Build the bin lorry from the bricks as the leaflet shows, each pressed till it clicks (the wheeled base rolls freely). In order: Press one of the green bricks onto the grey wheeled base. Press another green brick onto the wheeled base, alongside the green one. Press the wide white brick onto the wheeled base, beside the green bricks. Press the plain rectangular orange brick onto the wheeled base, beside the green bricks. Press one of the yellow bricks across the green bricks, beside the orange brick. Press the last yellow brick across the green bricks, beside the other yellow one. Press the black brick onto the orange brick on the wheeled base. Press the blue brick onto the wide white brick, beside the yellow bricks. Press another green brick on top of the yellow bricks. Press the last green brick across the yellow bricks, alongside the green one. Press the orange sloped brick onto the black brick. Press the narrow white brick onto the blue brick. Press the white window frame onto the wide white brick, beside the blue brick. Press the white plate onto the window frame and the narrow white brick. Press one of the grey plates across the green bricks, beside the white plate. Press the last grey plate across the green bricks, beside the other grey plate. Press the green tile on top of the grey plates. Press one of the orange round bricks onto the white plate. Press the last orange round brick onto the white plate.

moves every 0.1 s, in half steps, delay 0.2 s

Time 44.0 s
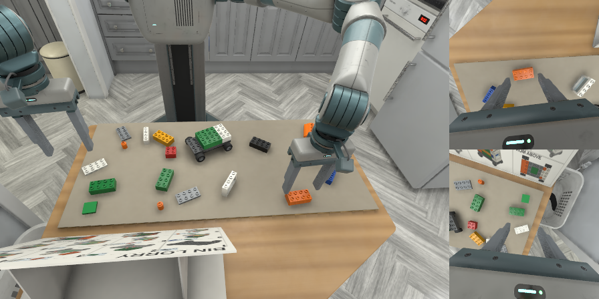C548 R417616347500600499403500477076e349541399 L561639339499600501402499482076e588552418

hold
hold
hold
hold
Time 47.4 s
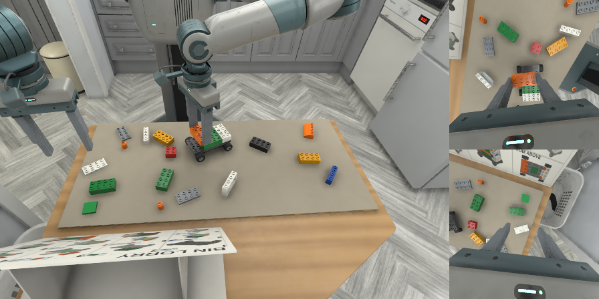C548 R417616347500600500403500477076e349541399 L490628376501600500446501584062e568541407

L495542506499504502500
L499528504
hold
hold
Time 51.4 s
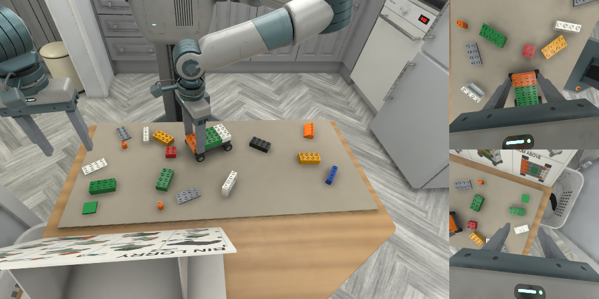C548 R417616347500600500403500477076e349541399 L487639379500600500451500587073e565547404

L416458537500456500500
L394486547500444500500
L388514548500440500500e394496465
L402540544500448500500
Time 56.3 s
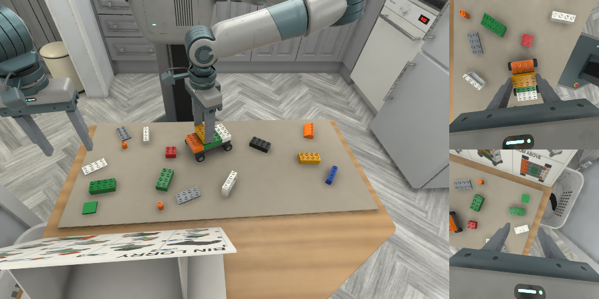C548 R417616347500600499403500477076e349541399 L494633383500600500451500587062e572545408

L500508503
L500524503e494510495
L502538501
L502540501
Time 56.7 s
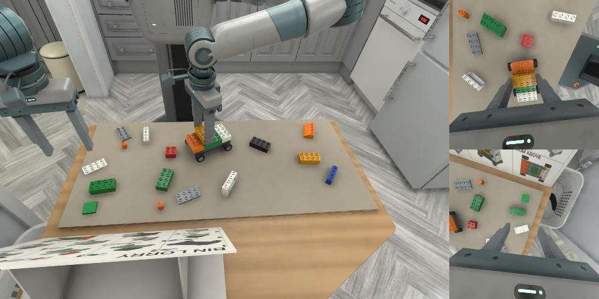C548 R417616347500600499403500477076e349541399 L493634383500600500451500587062e572545408

L503534503
L505518504500500500500
L505504504
L505500504
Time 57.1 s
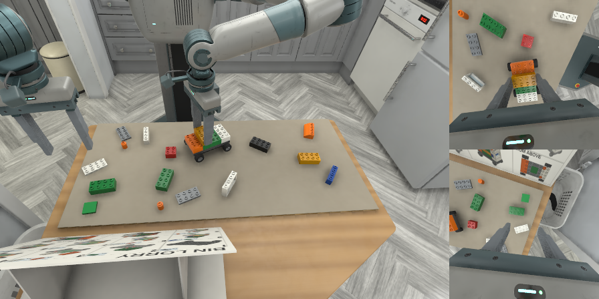C548 R417615347501600499403500477076e349541399 L493635382500600500451500587062e571545408

hold
hold
hold
hold
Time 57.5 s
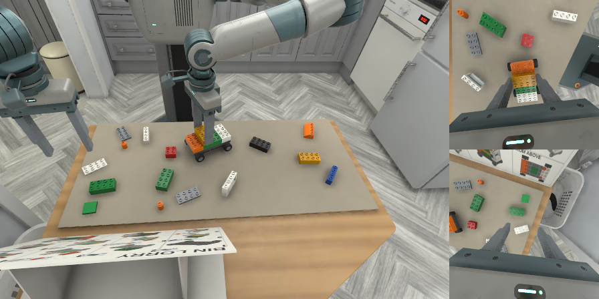C548 R417616347500600500403500477076e349541399 L493635383500600500451500587062e571545408

hold
hold
L502500501500500500511
hold
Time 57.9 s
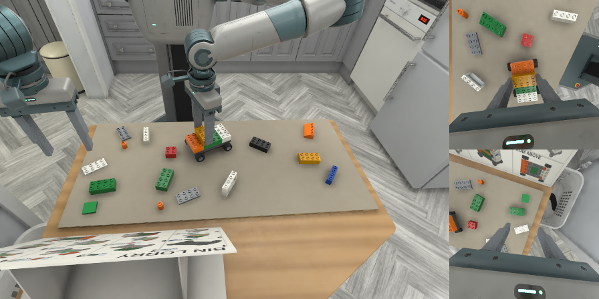C548 R417616347500600499403500477076e349541399 L493635383500600500451500587062e571545408

hold
hold
L500486503
L500466503
L514448501500496500500
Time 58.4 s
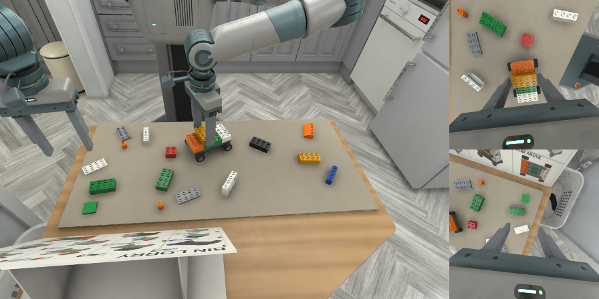C548 R417616347500600500403500477076e349541399 L494635383500600500451500587073e571545408

L540442499500486500500
L579446492500470500503
L621458488500454500500e590482566
L655470485500444500500e603488582
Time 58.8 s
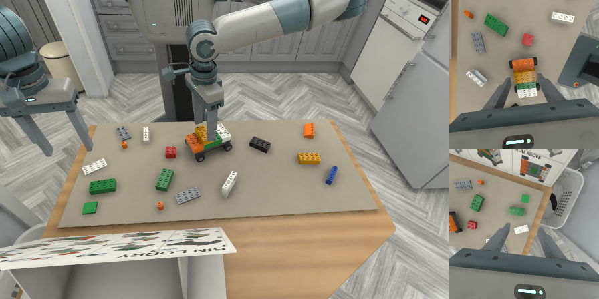C548 R417616347501600500403500477076e349541399 L495629382500600500449500586073e573542410

L673482484500438500500
L679492484500434500500
L679502484500434500500
L679512484500434500500
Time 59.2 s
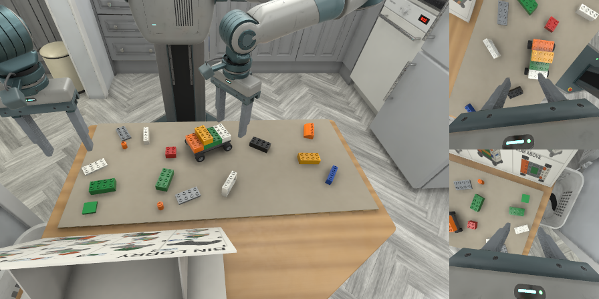C548 R417616347501600500403500477076e349541399 L517623380500600500427500568076e589539422

L679520484501434498500e569528580
L673532484500436497500e558526574
L665544485500440497500e546528561
L642556487500448497500e534532546
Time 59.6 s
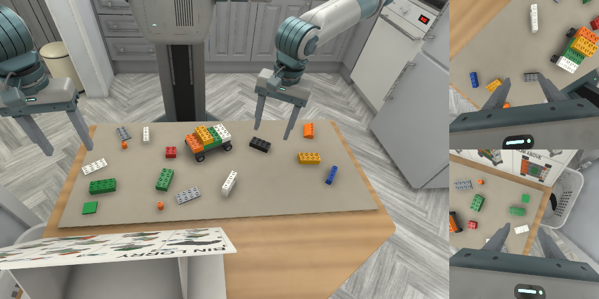C548 R417616347500600499403500477076e349541399 L546625377499600500407499537076e605543438

L614564490500458497500
L579564492500470497500
L545554496498482499500
L521540499
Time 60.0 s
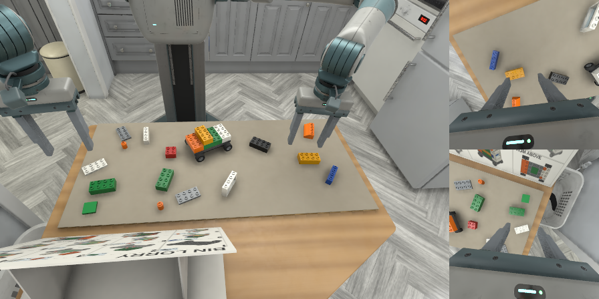C548 R417616347500600499403500477076e349541399 L571633374499600501400499506076e612548447

hold
L502508501
hold
hold
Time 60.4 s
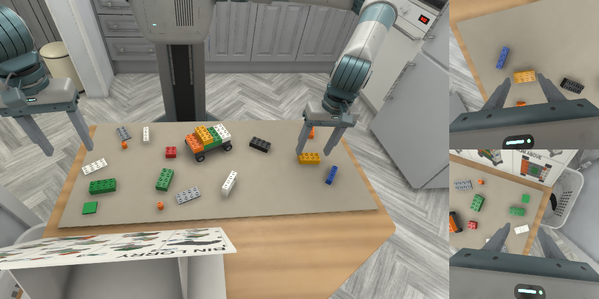C548 R417616347500600499403500477076e349541399 L577641374499600500400499498076e613552448

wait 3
L496496502
hold
hold
L497498500
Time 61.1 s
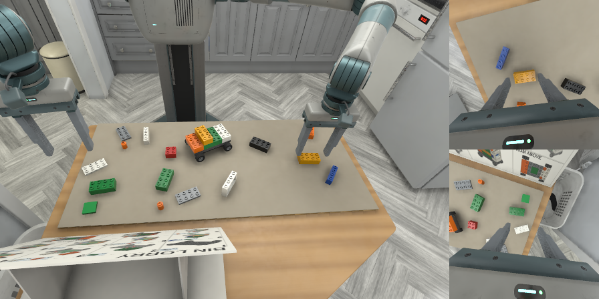C548 R417616347500600499403500477076e349541399 L577641374500600500400500498076e613552448

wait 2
L499506502
L499516502
L499530502
L499536502
